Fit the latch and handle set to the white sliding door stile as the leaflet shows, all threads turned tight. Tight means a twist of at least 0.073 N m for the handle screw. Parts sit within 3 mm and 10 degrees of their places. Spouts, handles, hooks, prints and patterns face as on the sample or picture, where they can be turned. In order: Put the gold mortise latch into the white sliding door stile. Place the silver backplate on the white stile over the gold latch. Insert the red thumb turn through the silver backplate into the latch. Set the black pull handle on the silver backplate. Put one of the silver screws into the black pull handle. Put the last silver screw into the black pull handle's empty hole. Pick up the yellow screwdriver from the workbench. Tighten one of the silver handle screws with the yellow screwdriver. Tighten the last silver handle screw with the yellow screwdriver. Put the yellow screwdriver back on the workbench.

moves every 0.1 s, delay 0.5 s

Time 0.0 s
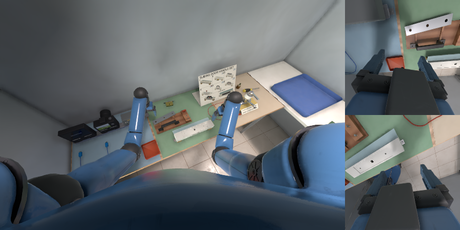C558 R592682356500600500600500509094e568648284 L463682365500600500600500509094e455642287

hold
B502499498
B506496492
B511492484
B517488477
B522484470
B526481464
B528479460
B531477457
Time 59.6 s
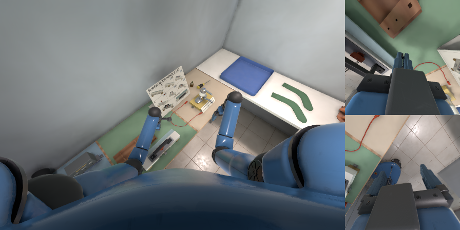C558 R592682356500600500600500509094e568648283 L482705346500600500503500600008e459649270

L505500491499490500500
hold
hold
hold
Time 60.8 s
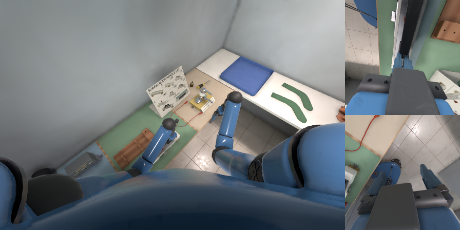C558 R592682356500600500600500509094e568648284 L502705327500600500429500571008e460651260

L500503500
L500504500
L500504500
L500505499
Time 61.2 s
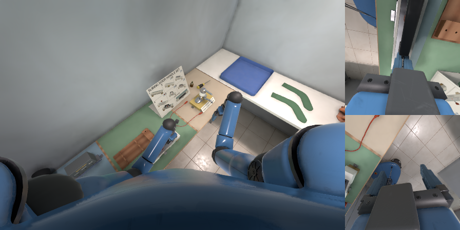C558 R592682356500600500600500509094e568648284 L502706328500600500429500571008e460651260

L500505499
L500505500
L500505500
hold
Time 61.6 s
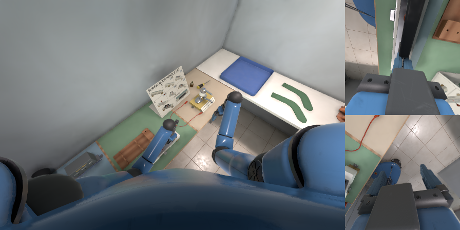C558 R592682356500600500600500509094e568648284 L502708328500600500429500571008e460651260

hold
L500501500500500500510
L500501500500500500508
hold
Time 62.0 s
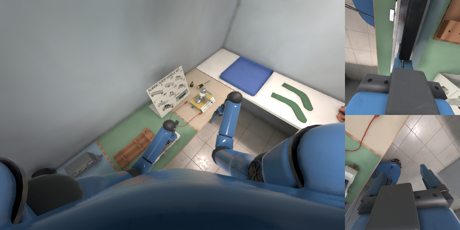C558 R592682356500600500600500509094e568648284 L502711328500600500429500571008e460651260

hold
hold
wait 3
L500491500
L500479500
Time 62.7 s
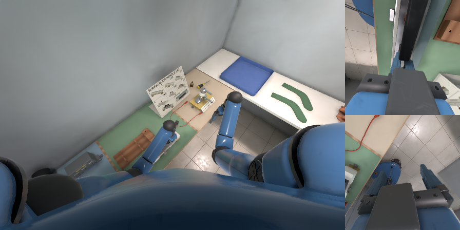C558 R592682356500600500600500509094e568648284 L502711328500600500429500571018e460651260

L500464500
L500455500
L500460500
L500473500
L500487500
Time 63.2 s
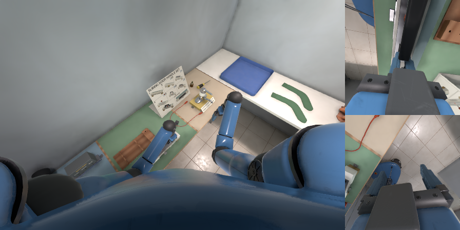C558 R592682356500600500600500509094e568648284 L502710328500600500429500571016e460651260

hold
hold
hold
B500499501
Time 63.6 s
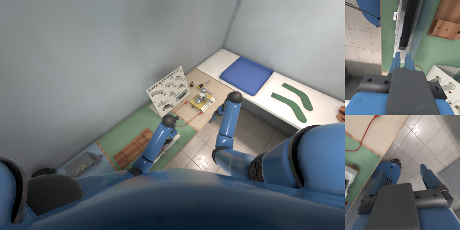C558 R592682356500600500600500509094e568648284 L502692328500600500429500571016e461651262

B499497504
B498493509
B497490514
B496486518
B496483522
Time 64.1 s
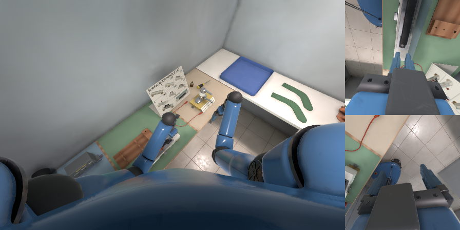C558 R592682356500600500600500509094e568648284 L502690328500600500429500571016e461651262

B495479527
B494476532
L500500500 B493473536
B493470539
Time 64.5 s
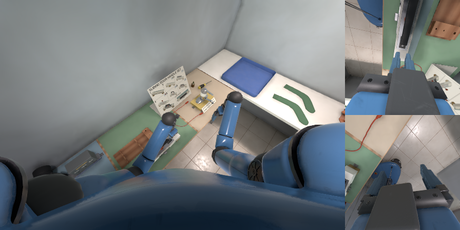C558 R592682356500600500600500509094e569648284 L502690328500600500429500571016e462651261

B492467543
B491465547
B491462550
B491459553
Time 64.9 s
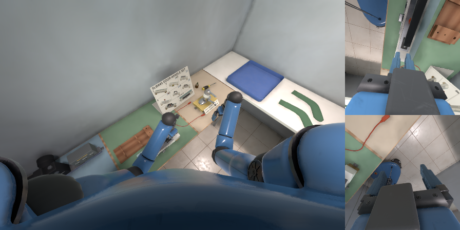C558 R592682356500600500600500509094e568648284 L502690328500600500429500571016e462651262

B491457556
B490456559
B490454561
B489452564
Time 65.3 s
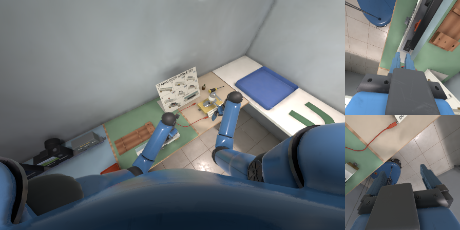C558 R592682356500600500600500509094e568648284 L502690328500600500429500571016e461651262

B489450565
B489449566
B489449567
B489448569
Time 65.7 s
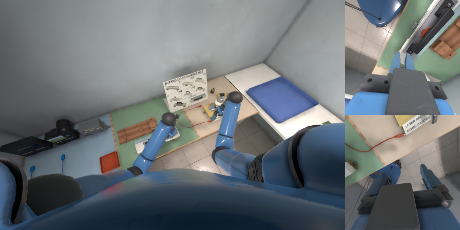C558 R592682356500600500600500509094e568648284 L502690328500600500429500571016e461651262

B489447569
B489447569
B488448569
B488448569
